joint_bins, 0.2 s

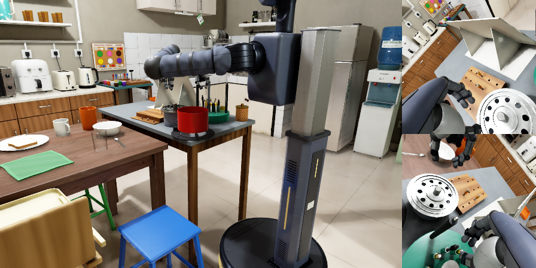R joints 93 21 -92 84 -101 64 -150, 599 -4 1010, -11 -8 -99, 81 57 -14, 13, tips 15 33 124, 23 61 125, 6 61 125, -10 40 66, -21 39 60. L joints 79 46 -72 95 60 -71 39, 635 204 1022, 1 0 -100, -98 17 -1, 36, tips 14 -21 125, 24 -72 126, 6 -72 125, -10 -40 66, -21 -39 60. Torso joints 700. Base. Camera -681 945 1248, 77 -56 -32, -59 -81 0

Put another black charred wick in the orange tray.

124 127 126 127 125 125 129 51 128 125 128 128 131 128 128 131 128 128 128 128 128 128 128 128 128 128 128 128 128 128 75 129 124 128 128 134 128 129 133 128 128 128 128 128 128 128 128 128 128 128
